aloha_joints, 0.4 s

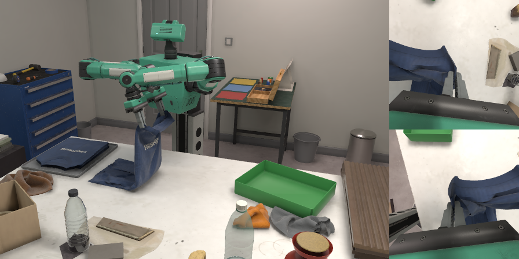R joints 100 -1 -85 98 -79 71 0, 407 225 1137, -8 37 -93, 98 18 -1, 4. L joints 118 38 -113 96 -78 99 -26, 597 262 1139, -4 31 -95, 98 18 1, 6. Torso joints 673. Base. Camera 1718 1290 1687, -78 -52 -35, -56 83 2
[2.052, 0.656, -1.969, 1.682, -1.361, 1.724, -0.461, 0.05, 1.750, -0.025, -1.479, 1.707, -1.373, 1.246, -0.001, 0.04, 0.673, 0.000, 0.000, 0.000]

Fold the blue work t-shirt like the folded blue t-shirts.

[2.052, 0.656, -1.969, 1.682, -1.361, 1.724, -0.462, 0.07, 1.750, -0.025, -1.479, 1.706, -1.372, 1.247, -0.001, 0.01, 0.673, 0.000, 0.000, 0.000]
